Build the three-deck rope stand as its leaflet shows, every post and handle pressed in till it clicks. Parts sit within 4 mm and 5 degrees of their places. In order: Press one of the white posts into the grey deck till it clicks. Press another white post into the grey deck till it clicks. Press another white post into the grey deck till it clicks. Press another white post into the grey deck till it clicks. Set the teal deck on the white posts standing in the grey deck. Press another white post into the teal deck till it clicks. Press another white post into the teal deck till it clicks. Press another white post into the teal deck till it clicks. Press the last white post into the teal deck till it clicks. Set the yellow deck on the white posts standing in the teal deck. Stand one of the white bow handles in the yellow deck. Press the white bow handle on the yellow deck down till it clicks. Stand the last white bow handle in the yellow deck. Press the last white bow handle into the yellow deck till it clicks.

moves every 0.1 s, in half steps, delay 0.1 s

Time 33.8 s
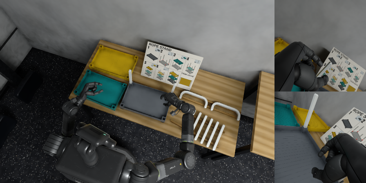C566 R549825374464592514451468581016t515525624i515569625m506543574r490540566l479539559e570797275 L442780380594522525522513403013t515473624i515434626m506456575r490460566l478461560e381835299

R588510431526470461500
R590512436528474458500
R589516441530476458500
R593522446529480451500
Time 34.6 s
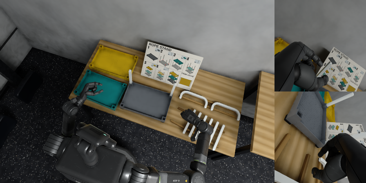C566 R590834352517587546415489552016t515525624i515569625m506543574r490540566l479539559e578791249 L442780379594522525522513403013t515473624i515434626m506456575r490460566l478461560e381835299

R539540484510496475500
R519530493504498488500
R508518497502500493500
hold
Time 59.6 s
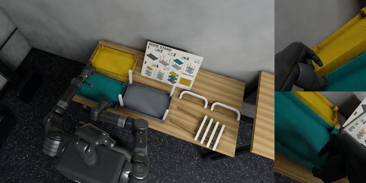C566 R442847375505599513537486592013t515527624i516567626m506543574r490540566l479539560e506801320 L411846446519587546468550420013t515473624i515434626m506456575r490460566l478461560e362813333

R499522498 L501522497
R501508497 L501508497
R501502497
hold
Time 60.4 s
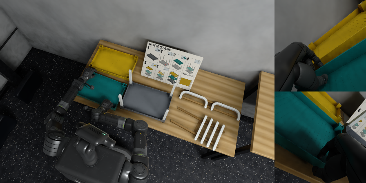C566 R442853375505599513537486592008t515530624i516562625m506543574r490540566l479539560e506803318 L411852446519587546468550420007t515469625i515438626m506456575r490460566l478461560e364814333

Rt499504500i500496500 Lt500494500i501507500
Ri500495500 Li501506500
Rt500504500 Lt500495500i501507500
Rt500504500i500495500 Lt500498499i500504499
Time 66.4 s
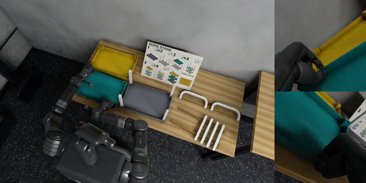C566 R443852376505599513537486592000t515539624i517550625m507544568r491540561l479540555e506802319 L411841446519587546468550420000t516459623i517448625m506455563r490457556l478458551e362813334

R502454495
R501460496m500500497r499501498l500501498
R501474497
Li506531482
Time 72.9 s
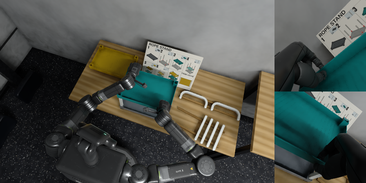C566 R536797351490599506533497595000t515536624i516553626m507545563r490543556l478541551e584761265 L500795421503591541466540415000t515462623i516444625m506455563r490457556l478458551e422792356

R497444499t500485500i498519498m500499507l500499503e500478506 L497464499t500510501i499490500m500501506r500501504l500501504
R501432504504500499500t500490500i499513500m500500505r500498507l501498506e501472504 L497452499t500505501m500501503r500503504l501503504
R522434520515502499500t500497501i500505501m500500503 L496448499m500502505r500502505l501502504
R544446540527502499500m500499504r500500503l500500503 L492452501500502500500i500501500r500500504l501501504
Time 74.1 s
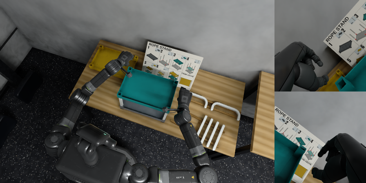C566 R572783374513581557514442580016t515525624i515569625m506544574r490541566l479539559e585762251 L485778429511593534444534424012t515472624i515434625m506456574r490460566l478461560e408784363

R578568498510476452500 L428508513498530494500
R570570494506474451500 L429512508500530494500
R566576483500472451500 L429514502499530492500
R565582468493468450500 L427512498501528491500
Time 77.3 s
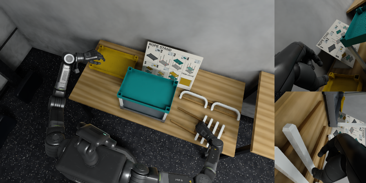C566 R618847337535571561413500550016t515525624i515569625m506544574r490541566l479539559e582777242 L438783430547586518418550472012t515472624i515434625m506456574r490460566l478461560e372792355

R497524499i500495500
R497508499t500504500i500495500
Rt500503500i500495500 L497498499
Rt500503500i500495500
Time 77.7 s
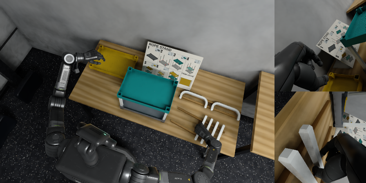C566 R618853337535571561413500550009t515529624i516564626m506544574r490541566l479539559e581781245 L438783430547586518418550472012t515472624i515434625m506456574r490460566l478461560e372792355

Rt500503500i500494500
Rt500504500
R498494501t501503499i501496498
R497482499t501507498i502492497m500500498r500500498l500500498
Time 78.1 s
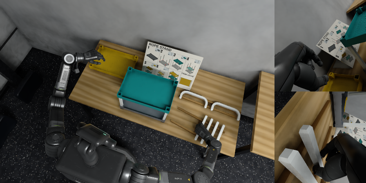C566 R618853337535571561413500550005t515531625i516559626m506544574r490541566l479539559e581781245 L438783430547586518418550472012t515472624i515434625m506456574r490460566l478461560e372792355

R497466499t501511496i502489495m500500497r500500497
R498446501503500501500i501490497m500500497l501500497
R492432507505500507500t500512497i501489497m500500497r500500497
R473410526512500523500t501511497m500500497r500500497l501501498
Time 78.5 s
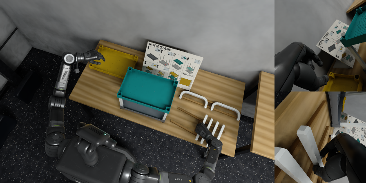C566 R617848337535571561413500550004t515532624i516558625m506544571r490541563l479539557e582777243 L438783430547586518418550472012t515472624i515434625m506456574r490460566l478461560e372792355

R448396546521498541500i502489496m500500497l500500498
R435388561528498554500m500500497r500500497l500500498
R432390566529500558500
R430394565529500558500m500500497r500501497l500501498
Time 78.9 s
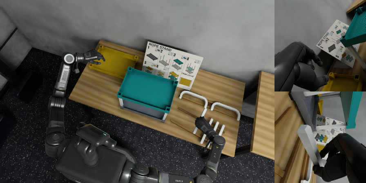C566 R609828346517569571417472548004t515532624i516558625m506544568r490541560l479540554e583774242 L438783430547586518418550472012t515472624i515434625m506456574r490460566l478461560e372792355

R431396563527502558500
R432398560522504556500m500500497l500501498
R432400560519506555500r499501499
R432398558515508554500
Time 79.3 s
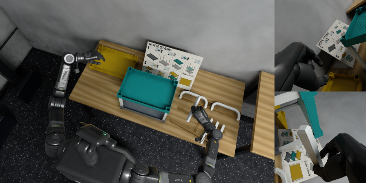C566 R594807360492557582437433540004t515532624i516558625m506545565r491541557l479541552e583777245 L438783430547586518418550472012t515472624i515434625m506456574r490460566l478461560e372792355

R431400556510510554500
R430394554506512553500
R428396553504512554500
R428392553500512555500
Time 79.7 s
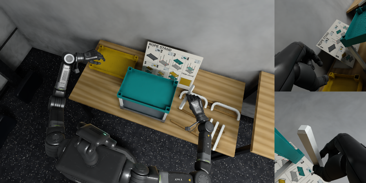C566 R579786372478544587470412537004t515532624i516558625m506544563r490542556l478541551e582779248 L438783430547586518418550472012t515472624i515434625m506456574r490460566l478461560e372792355

R427396551499512556500
R427402551498512554500
R422412555495512553500
R416430562493508551500
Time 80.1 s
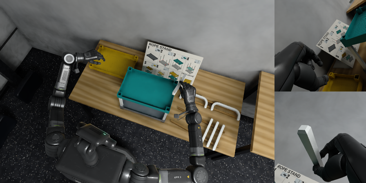C566 R564765383470535589509408539004t515532624i516558625m506544563r490542556l478541551e580784256 L438783430547586518418550472012t515472624i515434625m506456574r490460566l478461560e372792355

R410454568489504546500
R407496573481500536500
R403530575471494527500e456514592
R402550571462488520500e473482580
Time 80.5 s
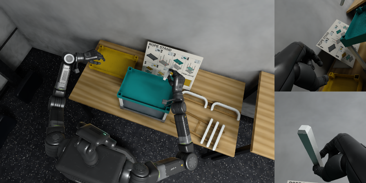C566 R546755398462531587539420546004t515532624i516558625m506544563r490542556l478541551e571795276 L438783430547586518418550472012t515472624i515434625m506456574r490460566l478461560e372792355

R398544566459482515500
R390526560452478513500
R383502554447478512500
R379476549445480511500
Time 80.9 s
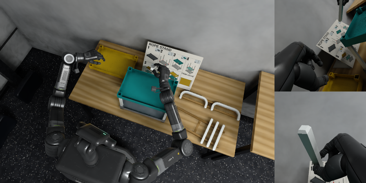C566 R524765412447549570541443571004t515532624i516558625m506544563r490542556l478541551e566788293 L438783430547586518418550472012t515472624i515434625m506456574r490460566l478461560e372792355

R376464544442480510500
R386462536446484509500
R400472529451488507500
R432492518465494504500
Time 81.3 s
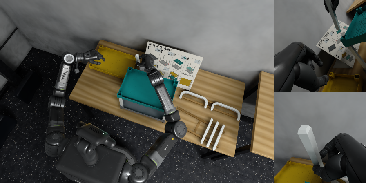C566 R499760420435565538533479592004t515532624i516558625m506544563r490542556l478541551e553770315 L438783430547586518418551472012t515472624i515434625m506456574r490460566l478461560e372792355

R458506508477498502500
R482512504
R494506500496500501500
hold
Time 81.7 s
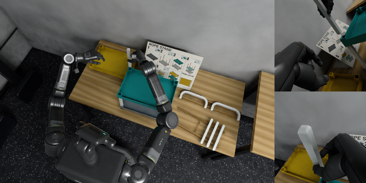C566 R488761423433570524530497595004t515532624i516558625m506544563r490542556l478541551e543763323 L438784430547586518418551472012t515472624i515434625m506456574r490460566l478461560e372792355

R501500497
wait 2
R501496497
Re501492502
hold
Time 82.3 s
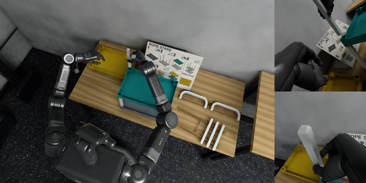C566 R487762423432570523530498595004t515532624i516558625m506544563r490542556l478541551e543764323 L438783430547586518418551472012t515472624i515434625m506456574r490460566l478461560e372792355

hold
R503500497498502501500
R502504495
R502510495496504501500
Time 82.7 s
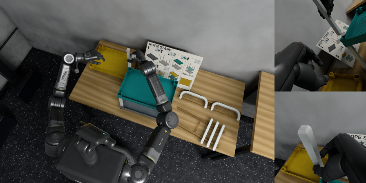C566 R488762423432570523531498595004t515532624i516558625m506544563r490542556l478541551e543763323 L438783430547586518418551472012t515472624i515434625m506456574r490460566l478461560e372792355

R502514495496504501500
R503516497496504501500t502511497m500501499r500501499l500501500
R503518497
R501520497
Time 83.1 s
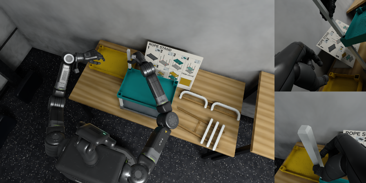C566 R488765423432570523533501594004t515532624i516558625m506545563r490542556l478541551e543764322 L438783430547586518418551472012t515472624i515434625m506456574r490460566l478461560e372792355

R501522497
R501520496
R501516496
hold
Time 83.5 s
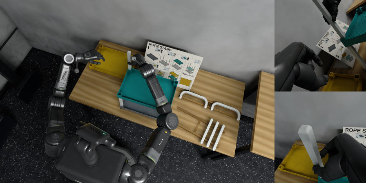C566 R488770423432570523533501594005t516532624i516558625m506545563r490543556l478542551e544767322 L438783430547586518418551472012t515472624i515434625m506456574r490460566l478461560e372792355

hold
R501498497
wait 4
R502500495
R504500494
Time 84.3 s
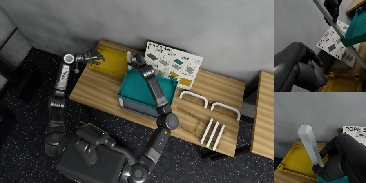C566 R488771423432570523533501594005t516532624i516558625m506545563r490543556l478542551e544768322 L438783430547586518418551472012t515472624i515434625m506456574r490460566l478461560e372792355

hold
hold
hold
R503514497497500499500t502515495i502486495m500499501
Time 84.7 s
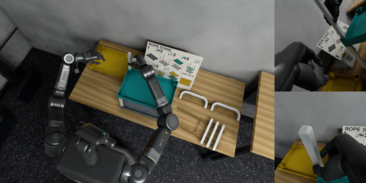C566 R488771422432570523533501594005t516532624i516558625m506545563r490543556l478542551e544768321 L438783430547586518418551472012t515472624i515434625m506456574r490460566l478461560e372792355

R503530497496502499500t504528489i505474488m500499502r500500501l501499501
R505546496493502498500t505539480i508464478
R505558496490502497500i508463478m500501500
R506562498t502537480i508463477r500500499l500500499
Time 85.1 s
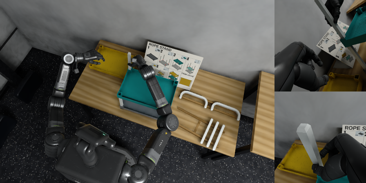C566 R488772422432570523534501594002t520535623i516558625m506545564r490543557l478541552e544769321 L438783430548586518419551472012t515472624i515434625m506456574r490460566l478461560e372792355

R506552498m500500499
R502530499494500496500t498535482
R501510502497500497500
R500508500497500499500
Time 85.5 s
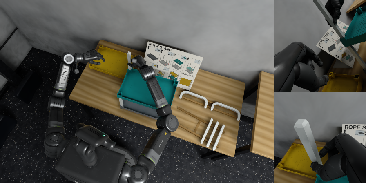C566 R489773422432570523533501594002t523535623i517559625m506545563r490542556l478541551e544770321 L438784430548586518419551472012t515472624i515434625m506456574r490460566l478461560e372792355

hold
R501510497
hold
hold
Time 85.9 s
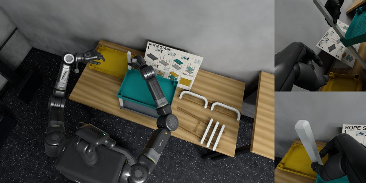C566 R488773422432570523533501594002t521535623i516559625m506545563r490542556l478541551e544770321 L438783430547586518418551472012t515472624i515434625m506456574r490460566l478461560e372792355

R503524497t501541476i510456470r500501500
R503538497495502498500t501542475i510455469m500500499l500501500e503508497
R505556496490502497500
R508572497486502496500
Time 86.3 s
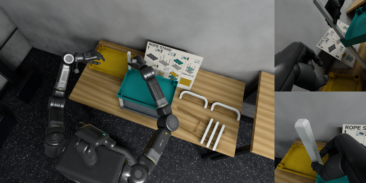C566 R488773422432570524533501594001t523537622i516561625m506545563r490543556l478542551e545770321 L438783430548586518419551472012t515472624i515434625m506456574r490460566l478461560e372792355

R508576499
R507562502i510452468
R503526501495502498500
R501504502499502498500
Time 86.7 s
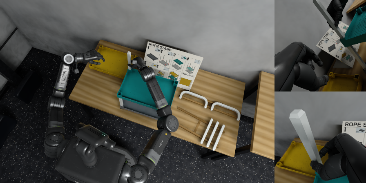C566 R489777421432570522533502594000t525538622i517562625m506545562r490543556l478542551e545771320 L438783430548586518419551472012t515472624i515434625m506456574r490460566l478461560e372792355

R501500502
hold
hold
R501504497497500499500
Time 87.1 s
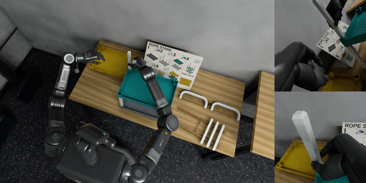C566 R488776422432570523534501594000t523538622i515562625m506545562r490543556l478542551e545771321 L438783430547586518418551472012t515472624i515434625m506456574r490460566l478461560e372792355

hold
hold
hold
R502502499500502500500t499522490i505473489
R500500500501500502500t499500500i500499500
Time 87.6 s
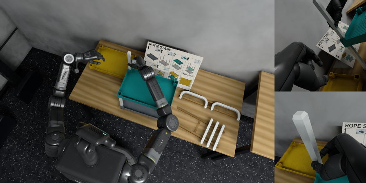C566 R488776422433570523533501594001t523538622i515561625m506545562r490543556l478542551e545771321 L438783430547586518418551472012t515472624i515434625m506456574r490460566l478461560e372792355

R500500500501500502500t500499500i500501500
Ri500502500
R501498497t500500499i500503500
R505498496t500500499i500503500
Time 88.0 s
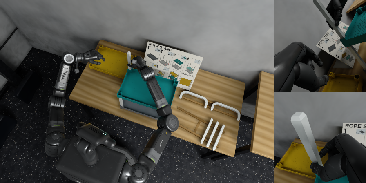C566 R488776422432570523533501594005t523533623i515563625m506545562r490543556l478542551e545771320 L438783430547586518418551472012t515472624i515434625m506456574r490460566l478461560e372792355

R519498493t497494501i500505500m500498503r500498503l501498502
R536496487t494492501i500503500m500498507r500499503l500499502
R556492478502498499500t492492501m500498507r500498506l500499504
R571488466504496499500t495497501m500500506r500499504l500499503
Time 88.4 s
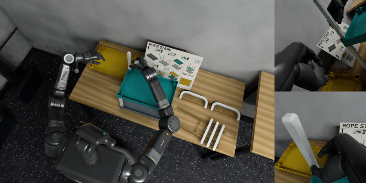C566 R493776421432570523533501594013t519527624i515568625m506543567r490542559l478541553e547771319 L438783430547586518418551472012t515472624i515434625m506456574r490460566l478461560e372792355

R582480445510484499500m500500502l501498504e564508448
R588472426518472498500m500500502r500500502l501499503
R588470418524466496500m500500502r500500502l501500504
R586474419526466495500r500500502l500500502
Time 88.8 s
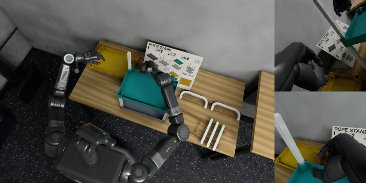C566 R510772409431569521521492597015t515525624i515568625m507542571r490541563l479539557e559773309 L438783430547586518418551472012t515472624i515434625m506456574r490460566l478461560e372792355

R585484421526468491500m500501502r500500502l500500502
R592496423527472486500
R599508425529478479500r500499501
R605516425528482477500m500501501
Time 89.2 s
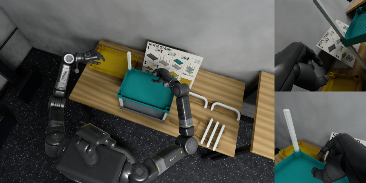C566 R528770393433571520499472596015t515525624i515568625m507543573r490541565l478539560e570778294 L438783430547586518418551472012t515472624i515434625m506456574r490460566l478461560e372792355

R607524426527484474500e533512418
R608532428527486469500
R602536430526488465500
R595540428523488464500
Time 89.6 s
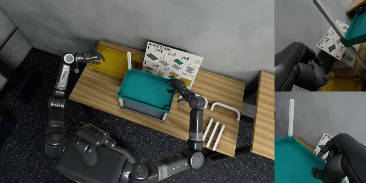C566 R551775379445579529483456588016t515525624i515568625m507544574r490540566l478539560e577781276 L438783430547586518418551472012t515472624i515434625m506456574r490460566l478461560e372792355

R588544426523486462500
R582548426522486460500
R570552428518484460500 L499498498
R564556430514484457500e508492433
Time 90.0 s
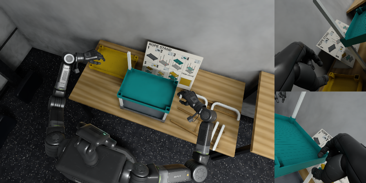C566 R570785364465586538462450578016t515525624i515568625m507544574r490540566l478539560e580783260 L438783430547586518418551472012t515472624i515434625m506456574r490460566l478461560e372792355

R562566436514484455500e506490439
R562572442514484455500e502494446
R560578449510484456500e498500458
R561582455508484457500e495504468
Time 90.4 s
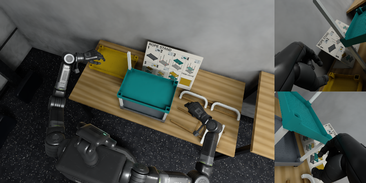C566 R584799352488589544440458568016t515525624i515568625m507544574r490540566l478539560e581781247 L438783430547586518418551472012t515472624i515434625m506456574r490460566l478461560e372792355

R558582460508484457500e496506476
R558580465507486459500
R556584467505486460500
R556586467504486458500
